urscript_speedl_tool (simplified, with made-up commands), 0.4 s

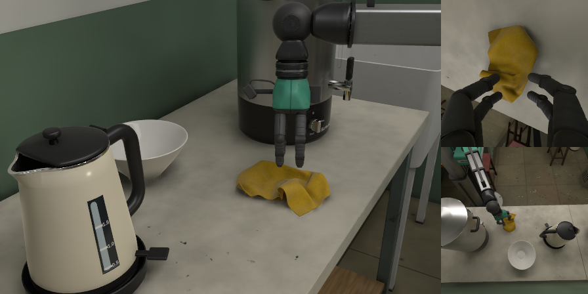R 123 416 804, -1 98 -18, 17 18 97, 47, tips 19 -32 146, 18 31 147, -18 31 147, -18 -31 147. Camera 479, -1 44 90, 100 3 0

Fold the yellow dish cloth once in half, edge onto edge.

speedl(in_tool([0.004, -0.035, 0.011, -0.35, -0.35, -1.09]), a=5)
rq_move(155)
set_thumb([0.000, 0.000, 0.000])
set_index([0.000, 0.000, 0.000])
set_middle([0.000, 0.000, 0.000])
set_ring([0.000, 0.000, 0.000])
